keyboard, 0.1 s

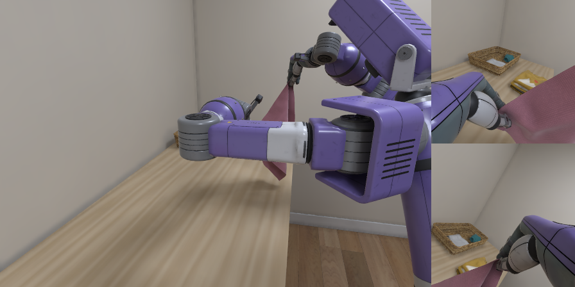R 271 111 1067, -16 86 49, -10 -50 86, 0, tips 13 40 125, 18 53 126, 3 49 126, -13 47 121. L 137 307 1045, 59 73 34, 49 2 -87, 0, tips 14 -39 126, 19 -53 126, 4 -51 127, -13 -48 122. Base. Camera 1333, -1 30 95, 100 3 0

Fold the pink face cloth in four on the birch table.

R> f3 s4 L> a8 r3 w1 k1 e1 j2
